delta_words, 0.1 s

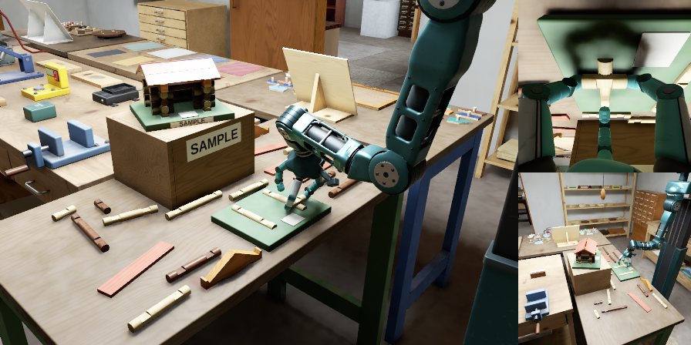R 89 602 1100, -25 94 23, -93 -17 -32, 62, tips 0 -42 152, 36 21 152, -30 17 151. Base. Camera 648, 0 44 90, 100 -1 0

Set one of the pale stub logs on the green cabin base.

R down 2 near 1 close 15t500504499i494497499m500500500
